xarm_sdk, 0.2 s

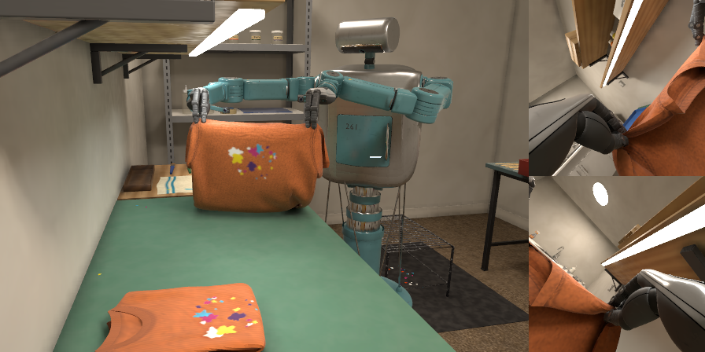R 740 -340 286, 70 35 -63, 56 28 78, 0, tips 17 36 125, 23 51 126, 3 49 125. L 647 -64 277, 58 4 -81, -81 -5 -58, 0, tips 15 -37 125, 21 -52 126, 5 -49 125. Base. Camera 1740 232 414, -90 -35 -24, -36 93 0
right.set_servo_cartesian([740.4, -340.1, 286.0, 128.7, -0.2, 116.8])
right.set_gripper_position(0)
right.move_thumb(16.9, 36.1, 125.2)
right.move_index(22.6, 51.5, 126.0)
right.move_middle(3.2, 49.4, 125.0)
left.set_servo_cartesian([647.3, -64.4, 277.1, -144.3, -0.1, -86.4])
left.set_gripper_position(0)
left.move_thumb(14.9, -37.4, 124.8)
left.move_index(20.7, -51.8, 125.8)
left.move_middle(5.0, -48.8, 125.0)
base.move(0.0, 0.0, 0.0)

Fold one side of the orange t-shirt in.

right.set_servo_cartesian([756.2, -337.2, 273.7, 130.2, 0.2, 116.8])
right.move_thumb(19.4, 69.0, 110.1)
right.move_index(18.4, 30.3, 115.9)
right.move_middle(5.3, 40.9, 120.4)
left.set_servo_cartesian([661.6, -63.0, 263.9, -145.1, -0.1, -86.0])
left.move_thumb(18.5, -68.8, 110.3)
left.move_index(19.2, -31.0, 115.5)
left.move_middle(5.0, -38.7, 119.3)
base.move(0.1, 0.1, 0.0)
